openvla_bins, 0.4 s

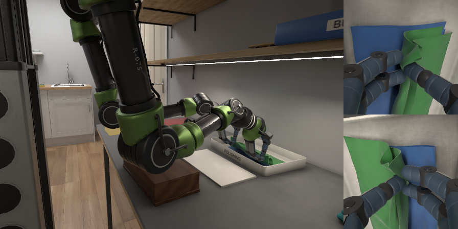R 332 151 786, 38 86 33, -84 47 -26, 0, tips 0 -3 144, 12 9 144, -12 8 147. L 266 118 941, 38 86 34, 84 -47 26, 0, tips 0 12 143, 12 -6 147, -12 0 143. Base. Camera 1147, 1 -98 -20

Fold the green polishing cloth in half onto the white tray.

120 117 122 128 128 127 49 128 95 139 128 147 134 128 155 135 120 118 123 128 128 128 49 128 151 137 128 99 136 128 102 135 128 128 128
